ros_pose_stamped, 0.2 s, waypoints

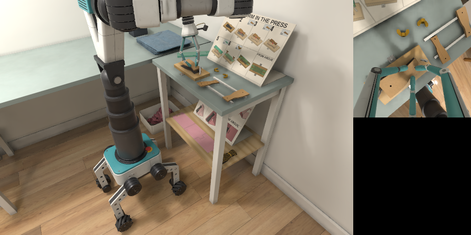R 431 -61 855, -3 -27 -96, -91 -38 14, 26, tips 0 -20 199, 15 8 198, -17 12 199. Base. Camera -246 -922 1382, 41 65 -63, 82 -57 -5
pose: {position: {x: 0.4311, y: -0.0615, z: 0.8545}, orientation: {x: 0.829, y: -0.542, z: 0.061, w: 0.122}}
gripper: {position: 0.0261}
thumb: {thumb_x: 0.0000, thumb_y: -0.0202, thumb_z: 0.1986}
index: {index_x: 0.0150, index_y: 0.0082, index_z: 0.1980}
middle: {middle_x: -0.0173, middle_y: 0.0121, middle_z: 0.1990}
base: {forward: 0.0000, left: 0.0000, turn_left: 0.000}

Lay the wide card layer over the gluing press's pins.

pose: {position: {x: 0.4315, y: -0.0615, z: 0.8443}, orientation: {x: 0.829, y: -0.542, z: 0.061, w: 0.122}}
gripper: {position: 0.0111}
thumb: {thumb_x: 0.0000, thumb_y: -0.0172, thumb_z: 0.1979}
index: {index_x: 0.0153, index_y: 0.0083, index_z: 0.1980}
middle: {middle_x: -0.0152, middle_y: 0.0089, middle_z: 0.1980}
base: {forward: 0.0001, left: 0.0002, turn_left: 0.000}
